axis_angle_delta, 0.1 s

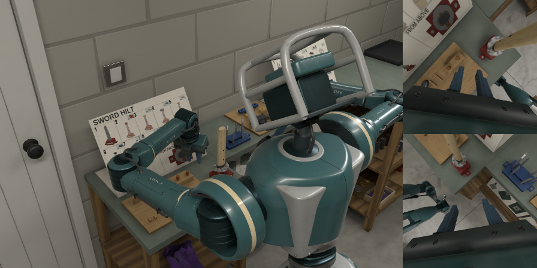R 390 -352 1007, 25 40 -88, 86 -51 0, 55. L 496 -57 960, 15 -26 -95, -86 -50 0, 27. Base. Camera -384 627 1791, 65 -53 -55, -64 -77 -1

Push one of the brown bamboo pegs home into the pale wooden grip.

right position: 0.0 0.0 0.0
left position: 1.7 1.6 -1.7; rotation: 0.05 -0.01 -1.00 9.0
base: 0.0 0.0 0.0
